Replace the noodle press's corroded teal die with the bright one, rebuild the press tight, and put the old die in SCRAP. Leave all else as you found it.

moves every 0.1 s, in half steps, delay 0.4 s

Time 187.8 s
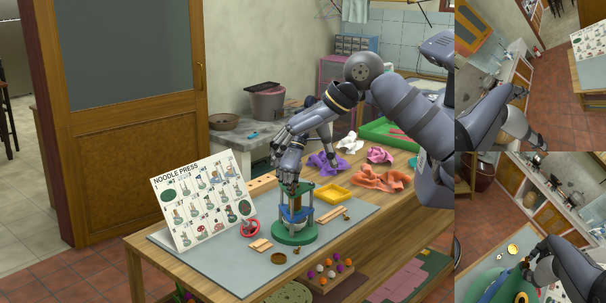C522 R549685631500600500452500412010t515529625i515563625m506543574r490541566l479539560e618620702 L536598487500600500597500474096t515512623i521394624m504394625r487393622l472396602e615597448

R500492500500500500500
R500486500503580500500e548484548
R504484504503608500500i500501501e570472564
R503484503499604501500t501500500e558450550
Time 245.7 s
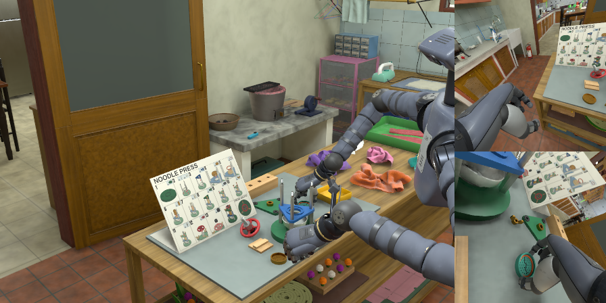C522 R570736698500598522400499503033t515514624i515578625m506545563r490543556l478542551e648634713 L541684530504591542600500491015t515474624i515432625m507457574r490460566l478461559e618645448

Rt500498500i500502500
Rt500497500i500503500
Rt500496500i500504500
Rt500496500i500505500m500499505r500500503l500498504
Rm500500506r500499504l500499503
Rm500500506r500498507l501498506
Rt501500500m500500505r500499504l500500503
R500500500497498500500m500499505r500501503l500500503
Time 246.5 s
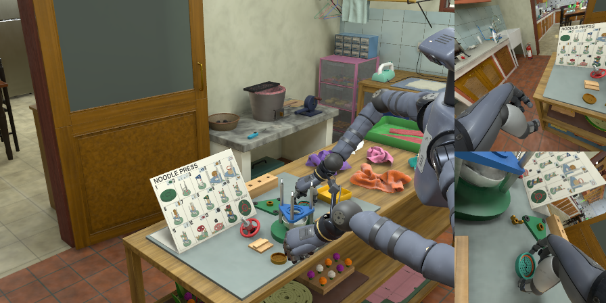C522 R570736698500598522400499503040t514509624i515583626m506545563r490543556l478542551e648634713 L541684530504591542600500491015t515474624i515432625m507457574r490460566l478461559e618646448

R500498503484498500500r500500502l500500502
R501498507470500500500
R504498510455500500500m500500501
R502498509443500502500r500499501l500500501
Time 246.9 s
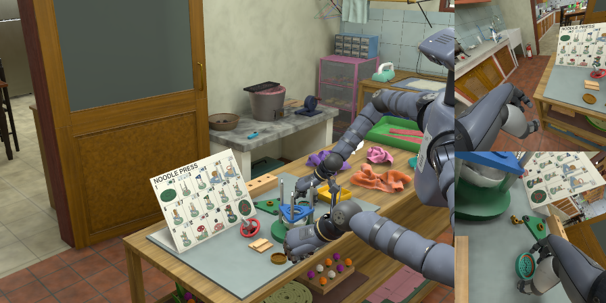C522 R570736698500598522400499503043t515507624i515585626m506544571r490541563l478540556e647634713 L541684530504591542600500491015t515474624i515432625m507457574r490460566l478461559e618645448

R498500513436502503500r500499501e450464491
R495500515433502503500r500499501e446496487
R501506510439498501500r500500501l501499501e463528485
R505510506448498501500e480554486
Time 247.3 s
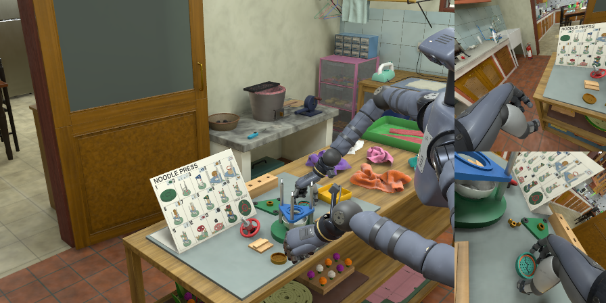C522 R571736698500600495400500502042t515508624i515585626m506544574r490541564l478540558e649631714 L541684530504591542600500491015t515474624i515432625m507457574r490460566l478461559e618645448

R504506504463500501500e491550490
R504504502479500500500
hold
R500502497
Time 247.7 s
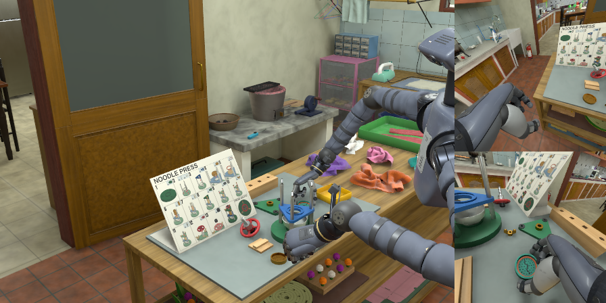C522 R570736699498587450400500503042t515508624i515585626m506544574r490540566l479539560e639630711 L541684530504591542600500491015t515474624i515432625m507457574r490460566l478461559e618645448

Rt499500500
Rt499500500
hold
hold
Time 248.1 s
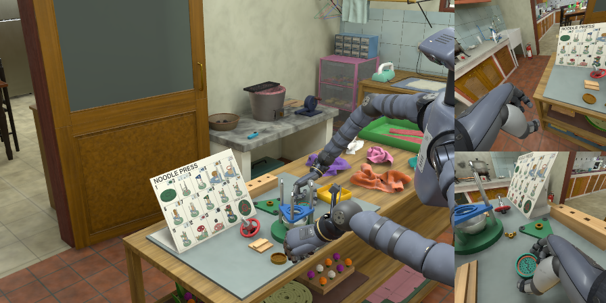C522 R571736699498579439400500503042t516508624i515586626m506544574r490540566l479539560e638637710 L541684530504591542600500491015t515474624i515432625m507457574r490460566l478461559e618645448

Rt499504500i500496500
hold
Ri500495500
Rt500504500i500495500
Rt500504500i500495500
Rt500504500i500499500
Rt499504500i500501500
Rt499504500
